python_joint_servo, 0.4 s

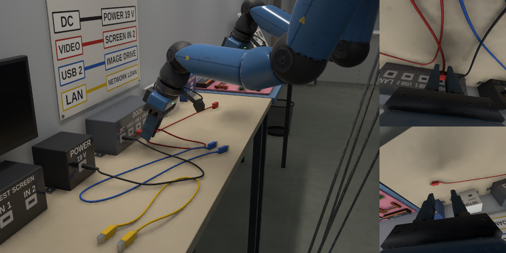R joints 27 -2 115 6 -90 -14, 459 -384 133, 38 -8 -92, 21 98 0, 40. L joints -30 17 73 -13 -68 33, 573 -15 41, 43 0 -90, 0 100 0, 19. Torso joints 801. Base. Camera 163 863 389, 30 -90 -33, -95 -32 0
right.servo_j([0.473, -0.038, 2.001, 0.102, -1.579, -0.237])
right.gripper.move(0.040)
left.servo_j([-0.527, 0.297, 1.275, -0.236, -1.193, 0.568])
left.gripper.move(0.019)
torso.move(0.801)
base.move(0.000, 0.000, 0.000)

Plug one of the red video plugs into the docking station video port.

right.servo_j([0.473, -0.037, 2.000, 0.101, -1.580, -0.236])
left.servo_j([-0.511, 0.339, 1.204, -0.232, -1.160, 0.558])
left.gripper.move(0.000)
